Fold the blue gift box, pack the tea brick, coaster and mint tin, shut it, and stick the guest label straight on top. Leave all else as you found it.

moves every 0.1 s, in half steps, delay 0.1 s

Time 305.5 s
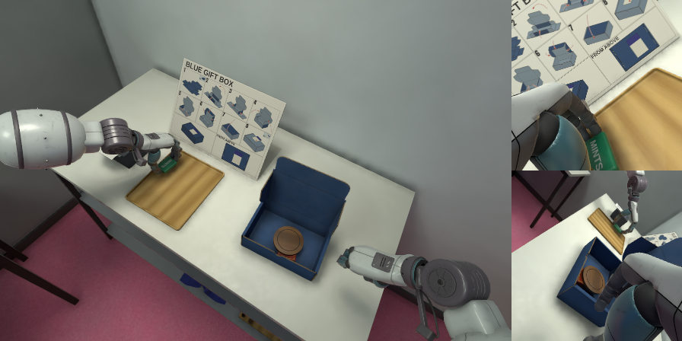C553 R577690311512597521414500550023t521528653i523589654m508554593e604633179 L434716411501600501439502421057t521483653i530405654m506405654e330615332

L504410494
L515418481500500500500
L533438464
L550466443
L565486430e511504509
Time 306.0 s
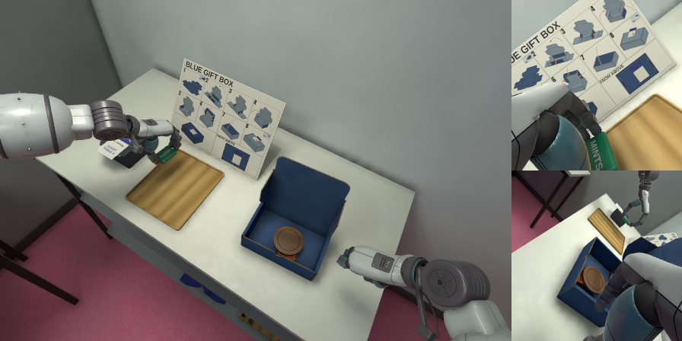C553 R577690311512597521414500550023t521528653i523589654m508554593e604633179 L439696406502600502439503421057t521483653i530405654m506405654e326609329

L572498421e519512513
L574500419e527516518
L574500417
L574498419
L574498419
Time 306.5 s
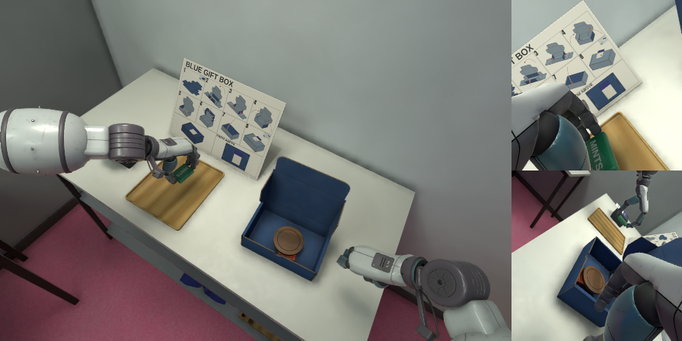C553 R577690311512597521414500550023t521528653i523589654m508554593e604633179 L457695385502600502439503421057t521483653i530405654m506405654e330612333

L572500419t501487498m500504499
L574500419e548530526
L574500419
L574498419
L574500419
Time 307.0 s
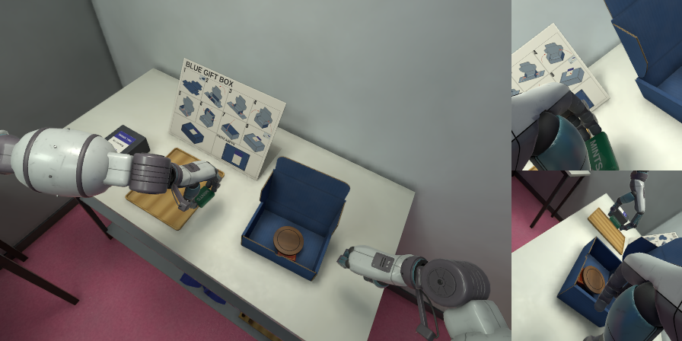C553 R577690311512597521414500550023t521528653i523589654m508554593e604633179 L475695364502600502439503421057t521482653i530405654m506404654e342620338

L578500423e576540527
L581500428e584538528
L587500436e594540527
L592500442500502502500e601542523
L594502445e607542520
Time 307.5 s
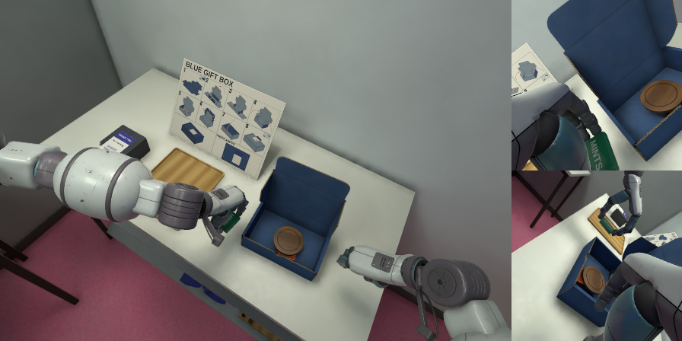C553 R577690311512597521414500550023t521528653i523589654m508554593e604633179 L498695343501600502439502421057t521482653i530405654m506404654e367634346

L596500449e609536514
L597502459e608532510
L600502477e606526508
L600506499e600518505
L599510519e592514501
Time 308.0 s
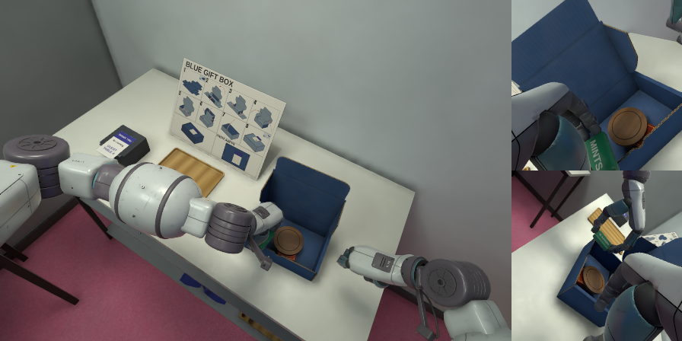C553 R577690311512597521414500550023t521528653i523589654m508554593e604633179 L521695334500600502438502421057t521482653i530405654m506404654e390640348

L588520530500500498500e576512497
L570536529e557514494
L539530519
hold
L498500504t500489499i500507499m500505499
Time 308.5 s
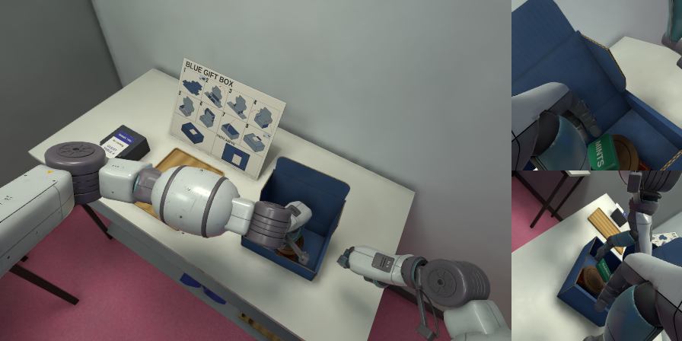C553 R577690312512597521414500550023t521528653i523589654m508554593e604633179 L539701340500600502438501421045t522475652i530410654m506407654e409644347

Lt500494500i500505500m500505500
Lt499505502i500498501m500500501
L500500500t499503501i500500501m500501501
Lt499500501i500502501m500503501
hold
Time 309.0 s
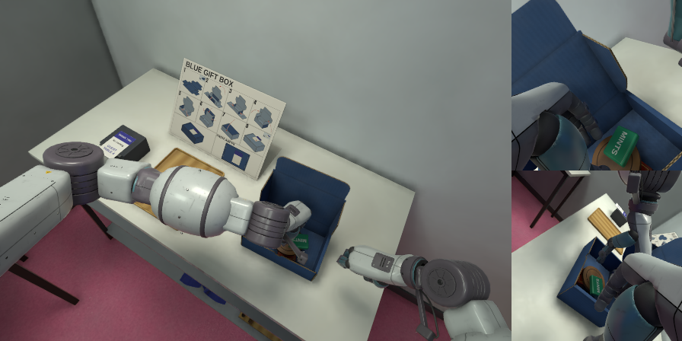C553 R577690311512597521414500550023t521528653i523589654m508554593e604633179 L539701340501600502438502421040t521472653i530413654m506410654e408644347

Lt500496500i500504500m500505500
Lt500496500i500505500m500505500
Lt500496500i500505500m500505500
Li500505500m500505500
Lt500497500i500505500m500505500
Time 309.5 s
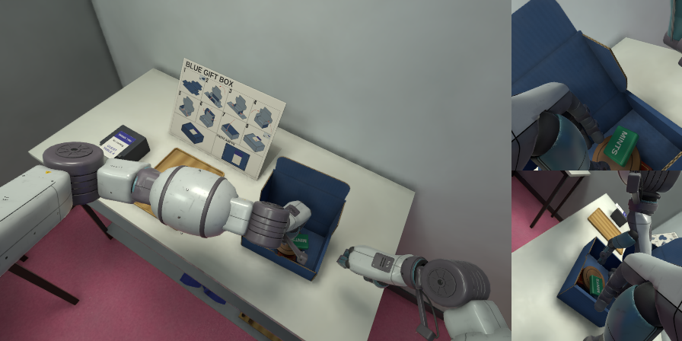C553 R577690311512597521414500550023t521528653i523589654m508554593e604633179 L539701340501600502438502421025t521466653i530421655m506419655e408644347

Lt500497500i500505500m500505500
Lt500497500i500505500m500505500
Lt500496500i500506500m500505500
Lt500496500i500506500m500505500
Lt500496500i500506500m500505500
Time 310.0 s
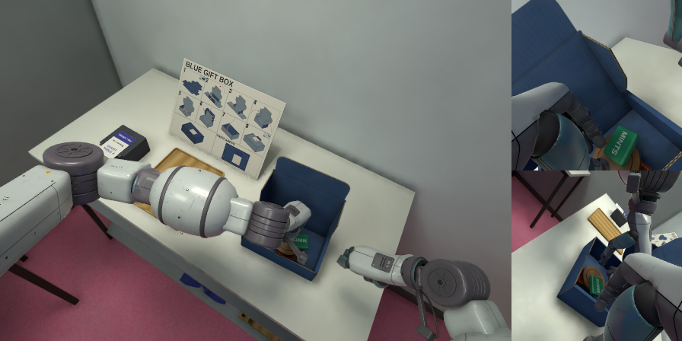C553 R577690311512597521414500550023t521528653i523589654m508554593e604633179 L539701340501600502438502421014t522462653i530428655m506426655e408644347

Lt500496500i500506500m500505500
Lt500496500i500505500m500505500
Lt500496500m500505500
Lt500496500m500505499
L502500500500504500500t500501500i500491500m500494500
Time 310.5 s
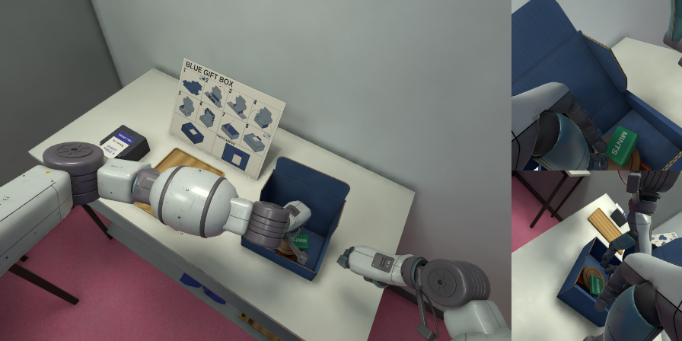C553 R577690311512597521414500550023t521528653i523589654m508554593e604633179 L539701340501600502438502421001t522456653i529435655m506433655e408644347

L504502500500516500500t500505500i500484501m500489500
L506502502500524500500t499509500i500484500m500486500
L508502503500526500500t500511500i500488499m500487500
L508502501500528500500t500512500i500490499m500488500
L508504501500528498500t500512500i500490500m500488500
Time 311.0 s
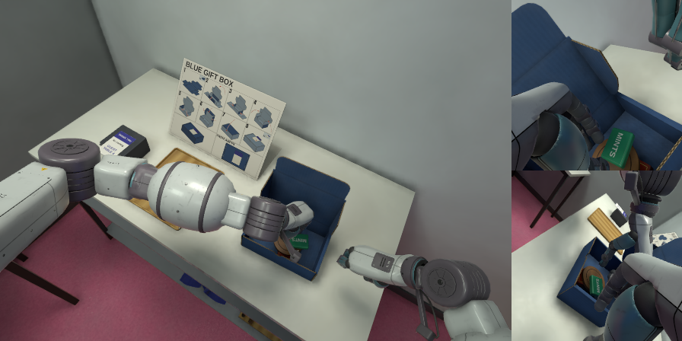C553 R577690311512597521414500550023t521528653i523589654m508554593e604633179 L540702340501600502426502433026t521464653i530419655m506419654e407642348

L508502501498528498500t500512500i500489500m500489500e487482509
L508502501498526498500t500512500i500489500m500489500e491478509
L508500503500526500500t500512500i500489500m500489500
L508504501500528500500t500511500i500490500m500490500
L510504501500528500500i500493500
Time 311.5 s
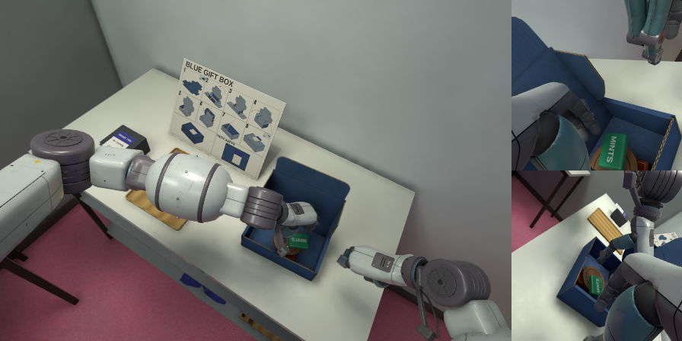C553 R577690311512597522414500550023t521528653i523589654m508554593e604633179 L542702340502600502412502453061t521482653i530402655m506401654e404637350

L508502501498526498500
L508500503498526498500
L508502503500526500500
L508502501500528500500
L508504501500528500500
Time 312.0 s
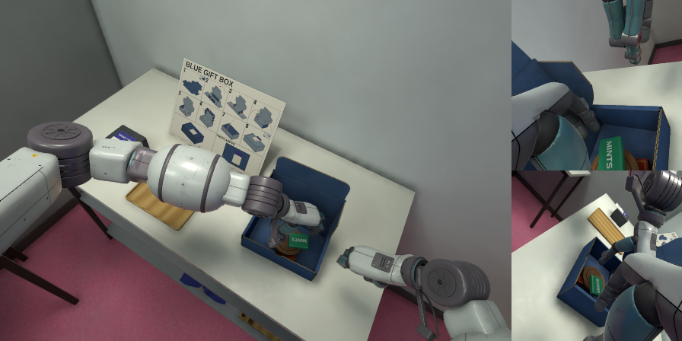C553 R577690311512597521414500550023t521528653i523589654m508554593e604633179 L545703341502600501403503476071t521488653i530397655m506397654e404633352

L508504501500526498500
L508502503498526498500e511476509
L508504501498526500500
L508506503500522500500
L506514498500518500500
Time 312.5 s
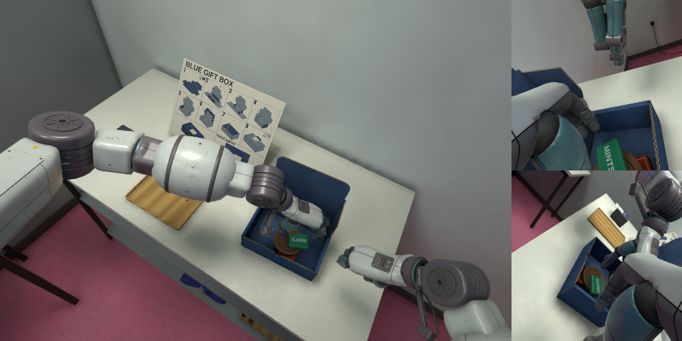C553 R577690311512597521414500550023t521528653i523589654m508554593e604633179 L547704341503600500400503500071t521488653i530397655m506397654e407628353

L504520500500512500500
L502520500
hold
hold
hold
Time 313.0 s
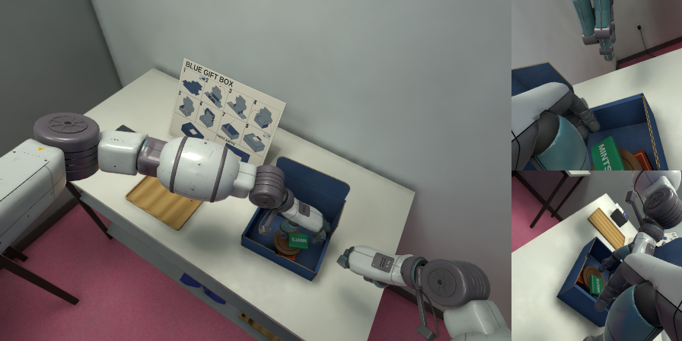C553 R577690311512597521414500550023t521528653i523589654m508554593e604633179 L547708341503600500400503507071t521488653i530397655m506397654e409629353

hold
hold
L498500498
hold
hold
hold
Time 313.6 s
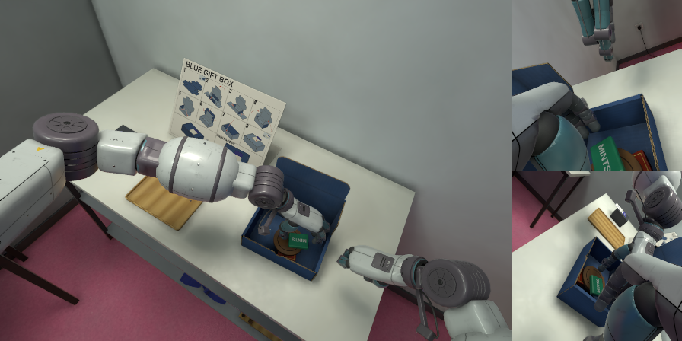C553 R577690311512597521414500550023t521528653i523589654m508554593e604633179 L547708340503600500400503507071t521488653i530397655m506397654e408629353

L502510498500502502500
L502518498500502506500
L502522496
L504518498500500506500
L502514498
hold
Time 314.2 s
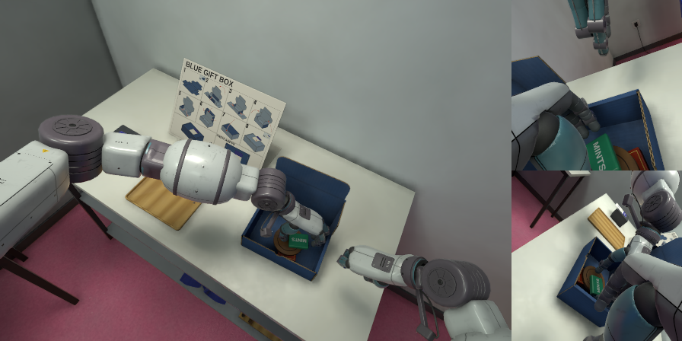C553 R577690311512597521414500550023t521528653i523589654m508554593e604633179 L547712340500600500400500508071t521488653i530397655m506397654e411630353

hold
hold
L500502500
L500506500
L500510500
L500512500
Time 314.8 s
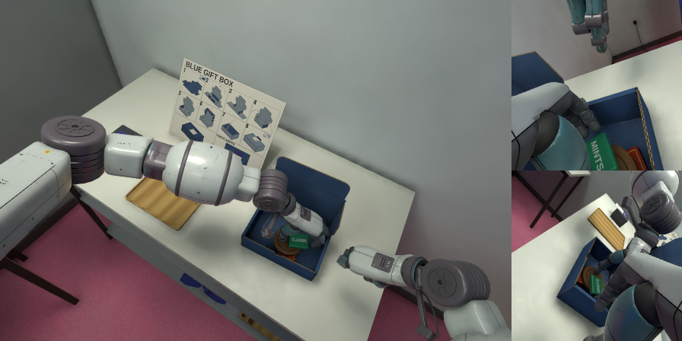C553 R577690311512597521414500550023t521528653i523589654m508554593e604633179 L548713340499600500400499508071t521488653i530397655m506397654e412630352

L500512500
L500512500
L500500500
hold
L500500502
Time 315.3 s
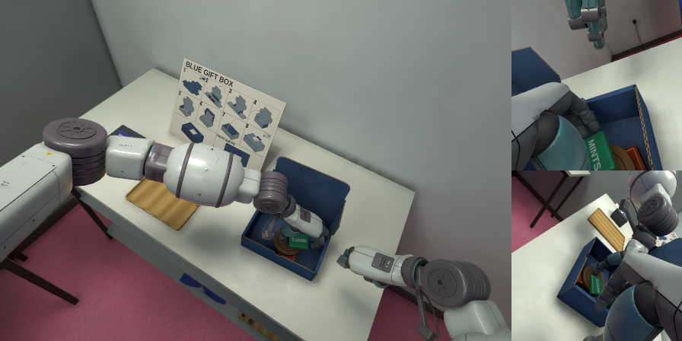C553 R577690311512597521414500550023t521528653i523589654m508554593e604633179 L548714340498600500400498508071t521488653i530397655m506397654e412631352

hold
hold
hold
Lt500496500i500501500m500501500
Lt500493500i500505500m500505500
Lt500493500
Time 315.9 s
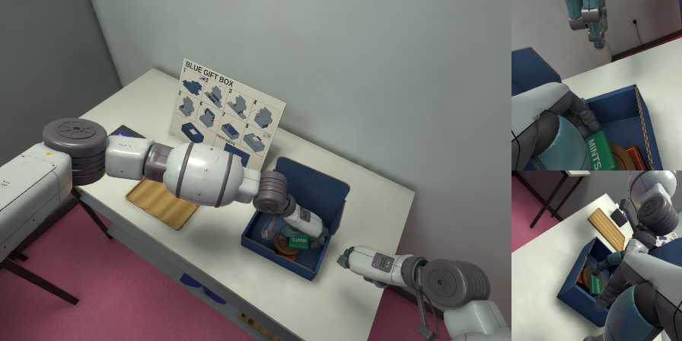C553 R577690311512597521414500550023t521528653i523589654m508554593e604633179 L548714340499600500400499508070t521487653i530397655m506397654e412631352

L500500500i500505500m500505500
Lt500496500i500505500m500505500
L500500500t500501500i500505500m500505500
Li500501500m500499500
Lt500496500i500501500m500499500
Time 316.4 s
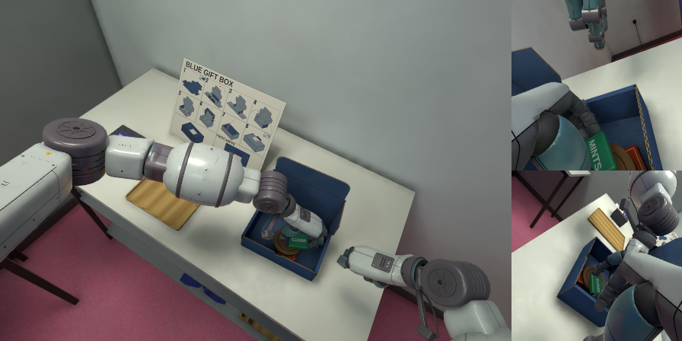C553 R577690311512597521414500550023t521528653i523589654m508554593e604633179 L548714340499600500400499508060t521484653i530404655m506404655e412631352

Lt500490500i500502500m500500499
Lt501489499i500504499m500503499
Li500505499
Lt501491499i500507499m500505500
hold
hold
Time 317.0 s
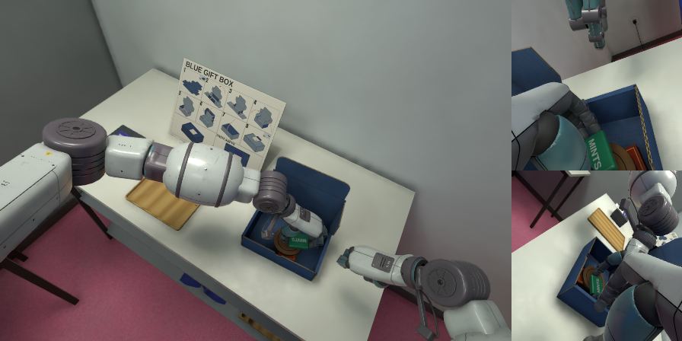C553 R577690311512597521414500550023t521528653i523589654m508554593e604633179 L548714340499600500400499508058t522481653i530403654m506403654e412631352

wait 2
L500494500
L500488500
L498484502
L494486500
L486490501
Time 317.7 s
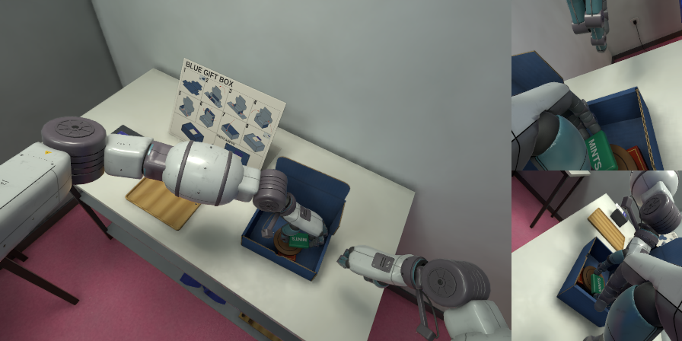C553 R577690311512597522414500550023t521528653i523589654m508554593e604633179 L547712340499600500400499508058t522481653i530404654m506403655e412630352

L480496503
L478500504
L480504503
L486508501
L494512500
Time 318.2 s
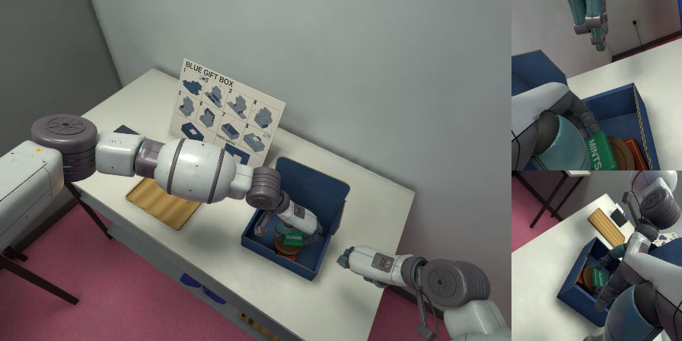C553 R577690311512597521414500550023t521528653i523589654m508554593e604633179 L543711341499600500400499508058t522481653i530404654m506403655e407630353

hold
hold
Lt499490499
hold
L500502500
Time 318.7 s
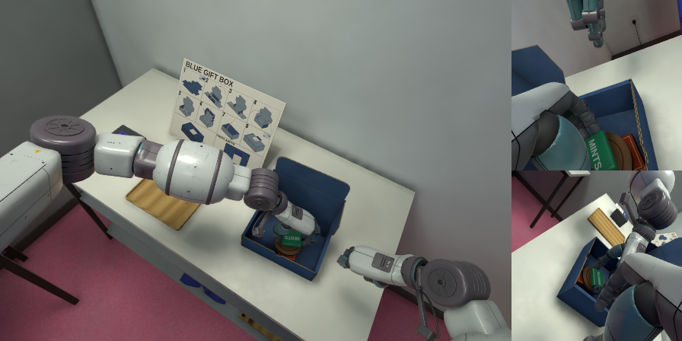C553 R577690311512597521414500550023t521528653i523589654m508554593e604633179 L542713341499600500400499508058t522481653i530404654m506403655e406630353

L500506500
L500510500
L500512500
L500512500
L498500500
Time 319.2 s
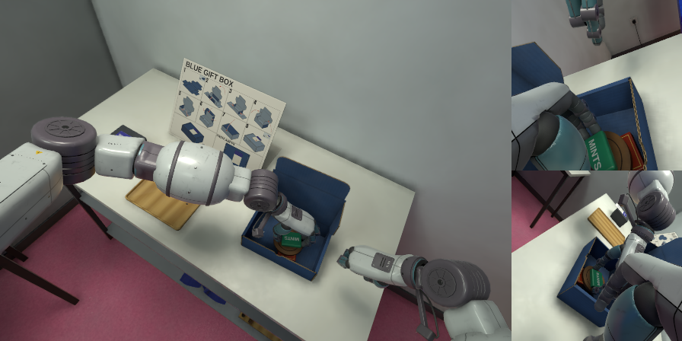C553 R577690311512597521414500550023t521528653i523589654m508554593e604633179 L542714341499600500400499508057t521481653i530404654m506403655e406631352

L498498500
hold
hold
hold
hold
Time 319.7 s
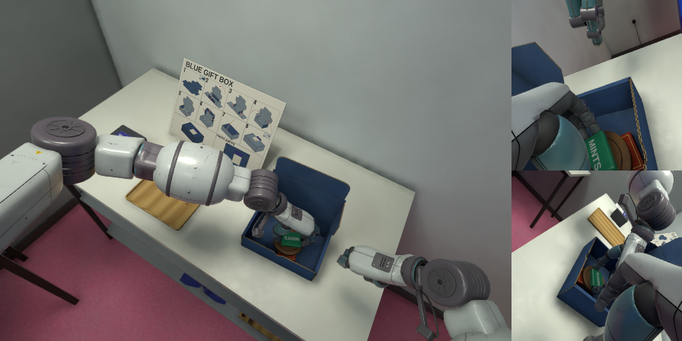C553 R577690311512597521414500550023t521528653i523589654m508554593e604633179 L542714341499600500400499508058t521481653i530404654m506403655e406631352

Lt501494500i500503500m500502500
Lt500499500i500501500m500501500
Lt500501500i500499500m500499500
hold
Lt500501500i500499500m500498500
Li500499500
Lt500504500i500496500m500495500
Lt500504500i500496500
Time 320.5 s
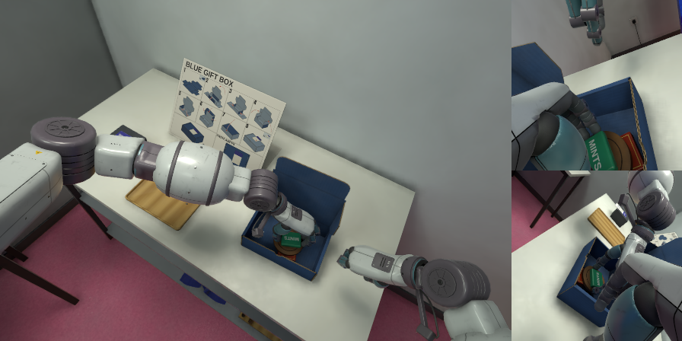C553 R577690311512597521414500550023t521528653i523589654m508554593e604633179 L542714341499600500400499508062t521484653i530402655m506401655e406631352

Lt500503500
hold
Li500499500
hold
Lt501500500
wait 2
Ri500501500 Lt500499500
Rt500493501i500509502m500502506
Rt500479502i500524502m498512535
Rt501470501i505534500m497545557
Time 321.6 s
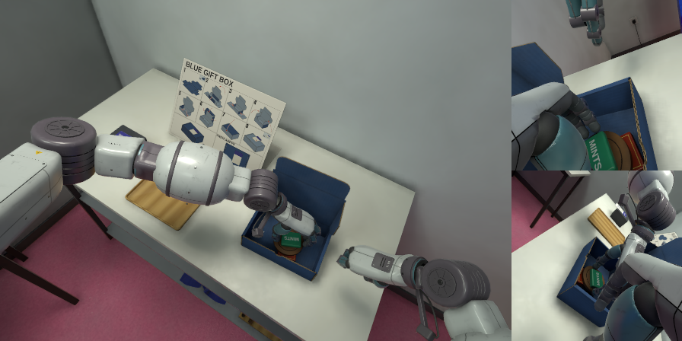C553 R577690311512597521414500550026t521527654i523591655m508554594e604633179 L542714341499600500400499508069t521487653i530398655m506397655e406631352

Rt501469499i506531497m497571552
Rt500476497i507518497m499565527
Rt500487497m501531505
Rm501513499
hold
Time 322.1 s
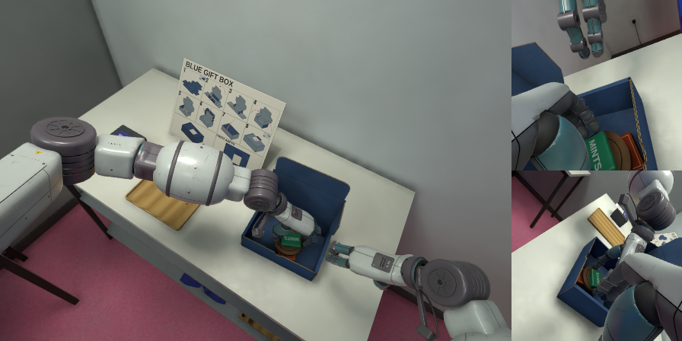C553 R577690311512597521414500550119t522488652i530629654m506626655e604633179 L542714341499600500400499508069t521487653i530398655m506397655e406631352

hold
hold
R494486498500512504500t500502501i500495501m500497500 L496466498500500496500t500503500i500497500m500498500
R490470495497526508500t500506501i500491501m500493500 L488430493500500494500t500506500i500494500m500495500
R486460493497532508500t500509501i500489501m500490500 L479408482
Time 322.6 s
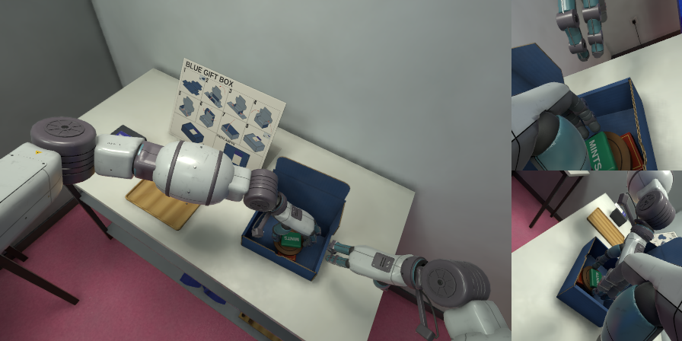C553 R576689311512597521415499553119t522486652i530628654m506630654e604633178 L542712340500600500400500508069t521487653i530397655m506397655e405631353

R485464491497530508500t500511501i500490500m500489500 L464420469500500498500e459462511
R485466491499530508500t500511501i500490500m500489500 L438446466e437470506
R488464493499530508500i500490499m500489500 L416472472e416480498
R488464495497532510500i500489500m500489500 L401488481498498502500e404486491
R484464495497532510500t500501498i500489500m500489500 L396494493498496502500e401484487
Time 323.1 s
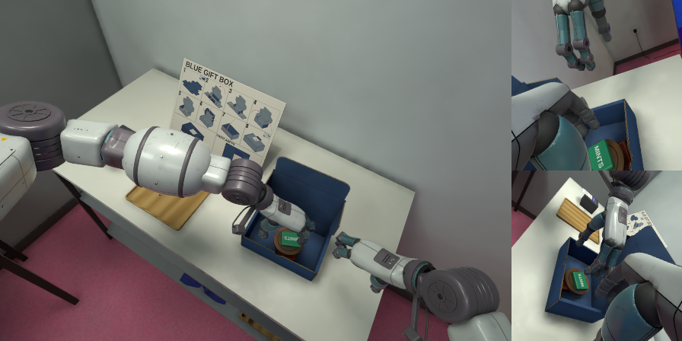C553 R573680309510598516434494575090t522502655i530611655m506614654e606628172 L530695334502600501400502508080t521492653i530392655m506392655e390623354

R486464493497530508500t500505499i500489500m500489500 L400498519500494502500e403480485
R488462493499530508500t500508499i500489500m500488500 L405500541500492502500e407476481
R488466493497530510500t499510500i500489500m500488500 L408502558498490502500e411476478
R488464493497530508500t499511500i500489500m500488500 L411500564498488502500e415474476
R486466493497530508500t500511500i500489500m500489500 L417502566498490504500e427474477
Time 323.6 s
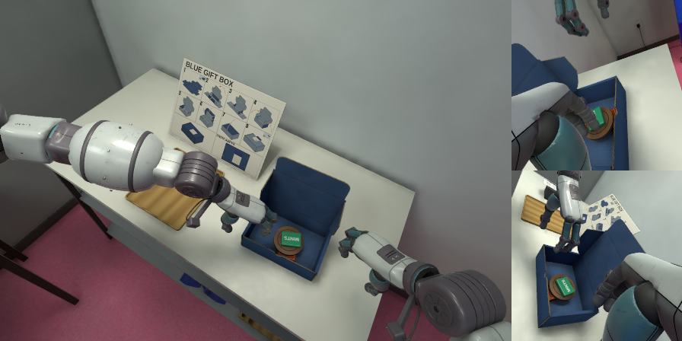C553 R569670308505599512458491590065t522509653i530594655m506596654e606625169 L504694340502600501400502502080t521492653i530392655m506392655e365618350

R484466495497532508500t500511500i500495500m500494500 L429500569498494504500e445476482
R486464499499532508500t500511500i500495500m500495500 L464496582496502504500
R484468505499530508500t500511500m500496500 L499500594490510505500
R481470515500528506500t500511500 L529498602488518505500
R476474528500528506500t501507499i500494499m500496499 L540498607488520505500
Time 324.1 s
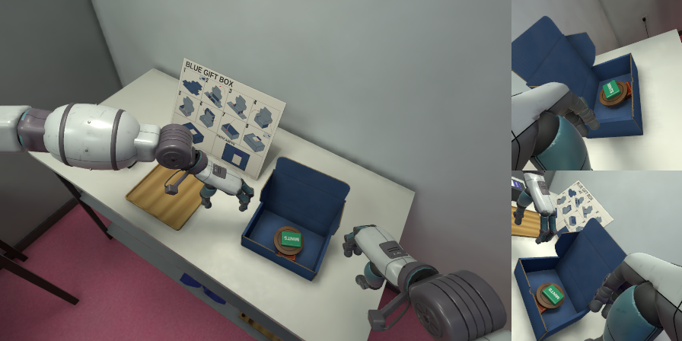C553 R565661306502599510485490598037t521526653i530583655m506584654e607624169 L491694360499600496400499500080t521492653i530392655m506392655e356613348

R467474546502526504500t500500499i500499500m500499500 L545498605486520505500
R458476561502524500500t500501500i500501500 L547498598486520505500e612516528
R453478569502522498500t500506499i500498499m500499500 L560506581486520505500e627516525
R451478573504522498500t501519496i500490497m500495498 L576516562485516507500e643520520
R453482573504524498500t500500501i500501500m500501500 L591530541483512509500e658528511
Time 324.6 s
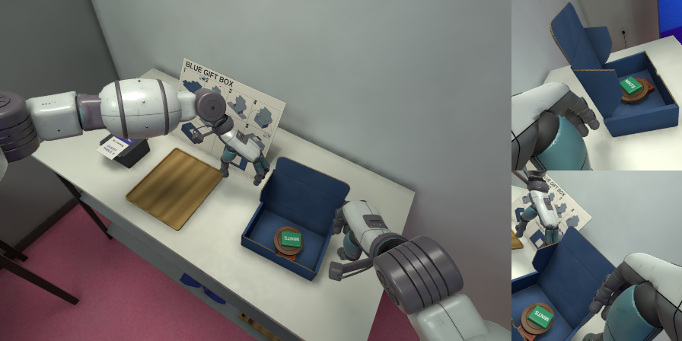C553 R556654319501599511509489599028t522532653i530581654m506581654e605630187 L503693385494598483402497519080t521492653i530392655m506392655e383617355

R455480575504524498500t499496501 L600530527483510507500e666526500
R453478573504522498500 L596528507486510505500e653520489
R451480573504522498500i500503501 L581530490490510503500
R449480573504524498500 L562528472496508502500
R451478573504524498500 L549524459498508500500
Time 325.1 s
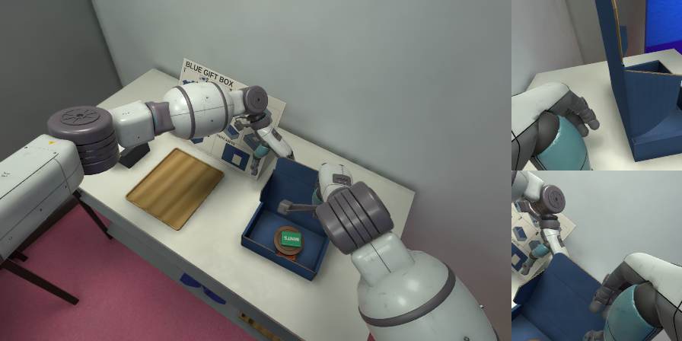C553 R545649339504599514529486595027t521534653i530582654m506582654e598637217 L527700389486594470405496530080t521492653i530392655m506392655e422624353

R461484575504518496500 L541522453500508498500
R476494579502514498500 L542524447500508498500
R498506580502508498500e470492560 L542524447500506498500e519512491
R515510575 L540522451500506498500e521508491
R517510547 L524514468e512506495
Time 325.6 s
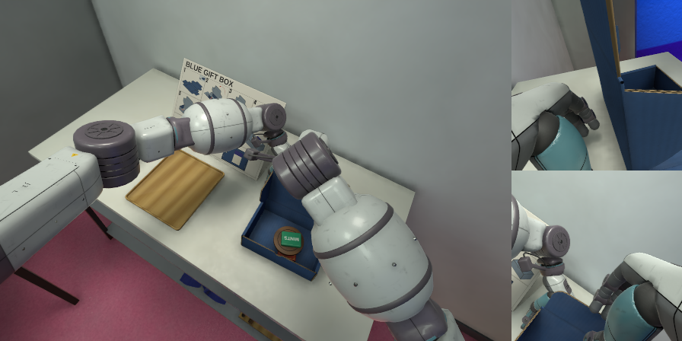C553 R537646359507599515543483589028t521534653i530582655m506582654e587637240 L538706377485594469407497536080t521492653i530392655m506392655e431629350

R507504519502500500500
hold
R498498498
hold
hold
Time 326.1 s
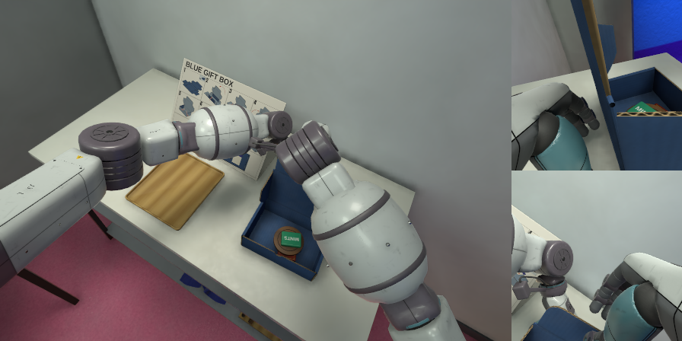C553 R539646365508598516544482588028t521534653i530582655m506582654e586636243 L541708373485594470407498538080t521492653i530392655m506392655e433629349

hold
R502500500 L502500502
R502500500
hold
L500500498500502500500
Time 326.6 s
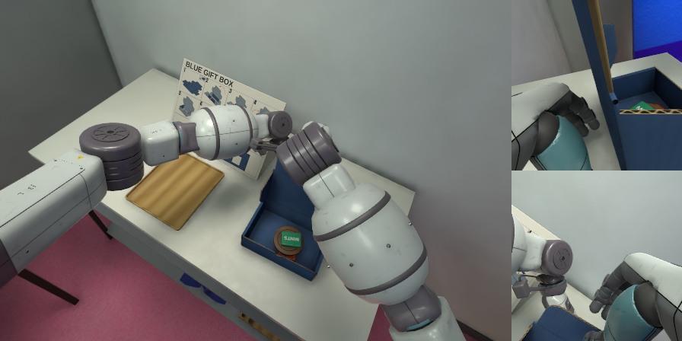C553 R540647365508598516543482588028t521534653i530582655m506582654e586636243 L541708373485594470407498538080t521492653i530392655m506392655e433630349

hold
R500510502t500503500i500496500m500497500 L500500496
R504528504t500505500i500495500m500496500 L497500492
R504544504i500495500m500495500 L495500488
R506550504t500504500i500495500m500495500 L493500485
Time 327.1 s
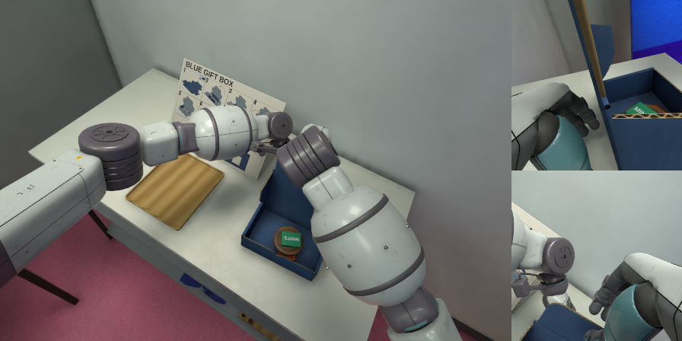C553 R540650366508598516543482588021t521537653i530578655m506579654e586637242 L541708372485594470408498539080t521492653i530392655m506392655e432630349

R504538504t500503500i500495500m500495500 L495500488
R504518502t500503500i500494500m500495500
Rt500503500i500494500m500495500
Rt500503500i500494500m500495500
Rt500503500i500494500m500495500
